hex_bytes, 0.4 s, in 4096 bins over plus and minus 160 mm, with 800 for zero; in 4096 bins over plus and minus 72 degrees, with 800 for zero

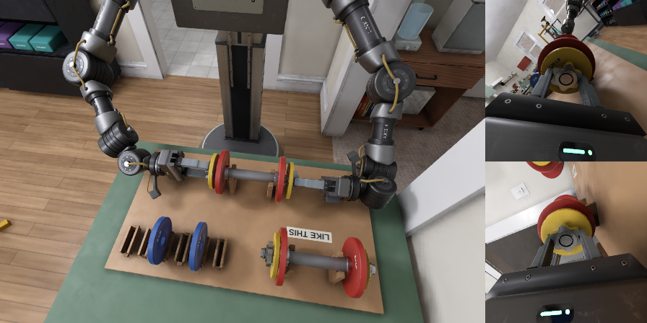R -106 593 369, 99 0 -14, 2 99 14, 50. L 142 593 331, -99 0 15, 8 85 53, 50. Camera 1500, -1 83 56, 100 1 0

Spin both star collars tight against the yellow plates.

7FF8058008037FF8B57287FD8058038028018B16DD
